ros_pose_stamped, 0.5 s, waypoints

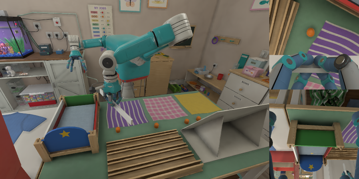R 396 7 226, 7 55 -83, -62 67 40, 126, tips 0 -73 123, 72 0 123, 0 72 123, -72 0 123. L 265 472 188, -3 0 -100, 84 -54 -2, 7, tips 0 9 121, 10 0 123, 0 -11 123, -11 0 122. Base. Camera 386 953 546, -38 -78 -50, -91 42 3
right_pose: {position: {x: 0.3961, y: 0.0074, z: 0.2259}, orientation: {x: -0.307, y: 0.906, z: 0.262, w: 0.128}}
right_gripper: {position: 0.1261}
right_thumb: {thumb_x: 0.0000, thumb_y: -0.0726, thumb_z: 0.1232}
right_index: {index_x: 0.0724, index_y: 0.0000, index_z: 0.1233}
right_middle: {middle_x: 0.0000, middle_y: 0.0724, middle_z: 0.1233}
right_ring: {ring_x: -0.0724, ring_y: 0.0000, ring_z: 0.1233}
left_pose: {position: {x: 0.2652, y: 0.4717, z: 0.1882}, orientation: {x: -0.877, y: -0.481, z: 0.012, w: 0.005}}
left_gripper: {position: 0.0067}
left_thumb: {thumb_x: 0.0000, thumb_y: 0.0089, thumb_z: 0.1213}
left_index: {index_x: 0.0103, index_y: 0.0000, index_z: 0.1228}
left_middle: {middle_x: 0.0000, middle_y: -0.0112, middle_z: 0.1229}
left_ring: {ring_x: -0.0113, ring_y: 0.0000, ring_z: 0.1224}
base: {forward: 0.0000, left: 0.0000, turn_left: 0.000}

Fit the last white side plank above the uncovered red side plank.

left_pose: {position: {x: 0.3315, y: 0.4075, z: 0.1789}, orientation: {x: -0.950, y: -0.312, z: 0.022, w: 0.008}}
left_gripper: {position: 0.0000}
left_thumb: {thumb_x: 0.0000, thumb_y: -0.0201, thumb_z: 0.0963}
left_index: {index_x: -0.0327, index_y: -0.0020, index_z: 0.0698}
left_middle: {middle_x: 0.0000, middle_y: 0.0318, middle_z: 0.0689}
left_ring: {ring_x: 0.0306, ring_y: -0.0020, ring_z: 0.0714}
